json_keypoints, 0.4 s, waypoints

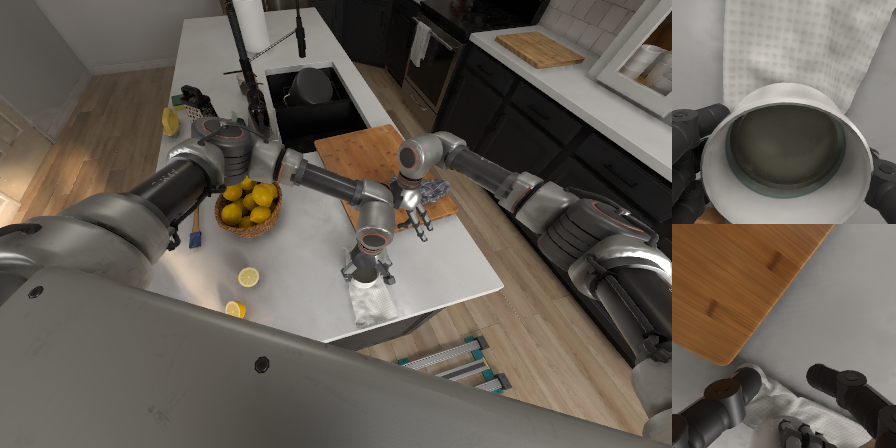R 569 -42 114, -14 4 -99, -25 -97 0, 28, tips 0 -24 145, 23 102 129, 0 22 147, -23 99 132. L 411 12 65, 0 0 -100, -65 76 1, 81, tips 0 52 145, 23 -41 147, 0 -47 147, -23 -42 147. Base. Head 15 56. Camera 119 18 722, 54 14 -83, 26 -97 0
{"right": {"points": [585.6, -45.9, 232.5, 574.6, -18.3, 113.8, 562.4, -64.8, 113.8], "thumb": [0.0, -23.7, 144.9], "index": [23.0, 102.3, 129.2], "middle": [0.0, 22.1, 146.5], "ring": [-23.0, 98.9, 132.4]}, "left": {"points": [411.7, 11.8, 184.8, 378.7, 50.9, 65.0, 443.9, -26.2, 64.5], "thumb": [0.0, 51.7, 144.6], "index": [23.0, -41.4, 146.7], "middle": [0.0, -46.9, 146.6], "ring": [-23.0, -41.5, 146.7]}, "base": [0.0, 0.0, 0.000], "head": [0.260, 0.979]}

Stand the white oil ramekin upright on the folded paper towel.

{"right": {"points": [585.4, -45.6, 232.5, 574.5, -17.9, 113.7, 562.2, -64.8, 113.8], "thumb": [0.0, -24.4, 144.9], "index": [23.0, 102.2, 129.9], "middle": [0.0, 22.6, 146.4], "ring": [-23.0, 102.9, 128.4]}, "left": {"points": [421.8, 14.5, 166.7, 394.8, 47.2, 46.5, 450.5, -18.5, 47.0], "thumb": [0.0, 33.9, 144.1], "index": [23.0, -30.8, 145.8], "middle": [0.0, -31.0, 145.6], "ring": [-23.0, -30.9, 145.7]}, "base": [0.1, 0.0, 0.000]}
